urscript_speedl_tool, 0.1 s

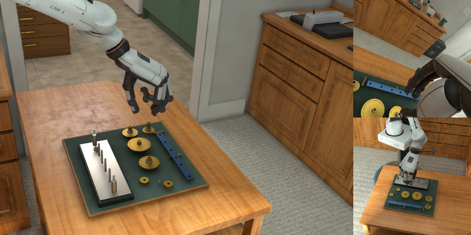R -49 587 985, -1 100 -1, 99 1 13, 32, tips 22 37 177, 34 90 178, 8 91 178, -14 57 94, -30 56 85. Base. Camera 792, 4 53 85, 100 -7 0

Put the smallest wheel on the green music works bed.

speedl(in_tool([0.213, 0.039, 0.074, 0.00, 0.01, -0.08]), a=5)
rq_move(209)
set_thumb([0.000, 0.039, 0.000])
set_index([0.000, 0.000, 0.000])
set_middle([0.000, 0.000, 0.000])
set_ring([0.000, 0.000, 0.000])
set_little([0.000, 0.000, 0.000])
set_base([0.000, 0.000, 0.00])
